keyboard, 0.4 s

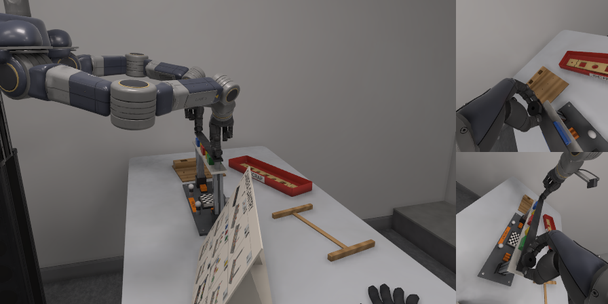R -41 319 1078, 0 100 -1, -12 1 99, 30, tips 15 23 125, 24 68 125, 6 67 126, -10 40 66, -21 39 59. L -126 317 1417, -1 100 0, 12 0 -99, 29, tips 15 -24 125, 24 -67 125, 6 -68 126, -10 -40 66, -22 -39 59. Base. Camera 1340, -1 29 96, 100 2 0

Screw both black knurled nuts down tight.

R> e16 x16 thumb 1 12 -3 index -1 -1 -1 middle 0 -5 -2 ring 0 0 -2 little 0 0 -2 L> e16 x17 thumb 2 -11 -3 index 0 2 0 middle 0 5 -1 ring 0 0 -3 little 1 0 -2
